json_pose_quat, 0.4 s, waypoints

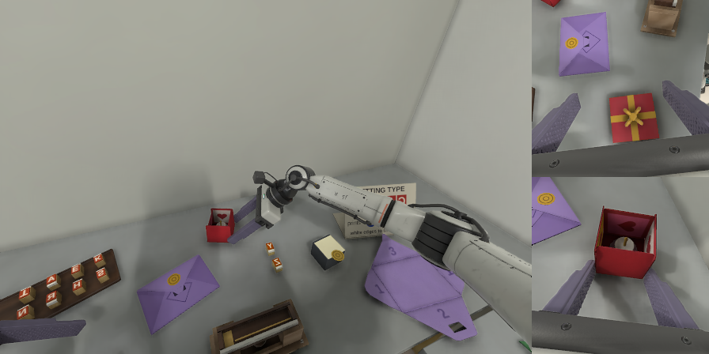R 601 -105 781, 25 65 -72, 93 -36 0, 72. L 353 195 858, 20 -54 -82, -94 -35 0, 121. Base. Camera 152 -31 1283, 76 -29 -58, -36 -93 0
{"right": {"position": [0.601, -0.105, 0.781], "rotation": [0.211, -0.764, -0.525, -0.310], "gripper": 0.072}, "left": {"position": [0.353, 0.195, 0.858], "rotation": [0.172, 0.784, -0.542, 0.249], "gripper": 0.121}, "base": [0.000, 0.000, 0.000]}

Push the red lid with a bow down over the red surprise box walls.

{"right": {"gripper": 0.069}, "left": {"position": [0.330, 0.218, 0.826], "rotation": [0.172, 0.781, -0.548, 0.245]}}
